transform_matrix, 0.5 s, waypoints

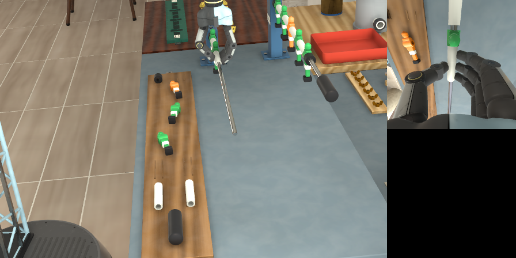R 711 292 124, -1 0 -100, 99 13 -1, 12, tips 0 -18 174, 30 18 178, 0 18 177, -30 18 177. Camera 853 -1588 873, -11 87 -48, 99 9 -8
matrix: -0.132 0.991 -0.005 0.711 0.991 0.132 0.001 0.292 0.002 -0.005 -1.000 0.124; gripper: 0.012; thumb: 0.000 -0.018 0.174; index: 0.030 0.018 0.178; middle: 0.000 0.018 0.177; ring: -0.030 0.018 0.177

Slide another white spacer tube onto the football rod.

matrix: -0.133 0.991 -0.007 0.709 0.991 0.133 0.008 0.306 0.009 -0.005 -1.000 0.124; gripper: 0.000; thumb: 0.000 0.000 0.166; index: 0.030 0.004 0.173; middle: 0.000 0.006 0.172; ring: -0.030 0.005 0.172
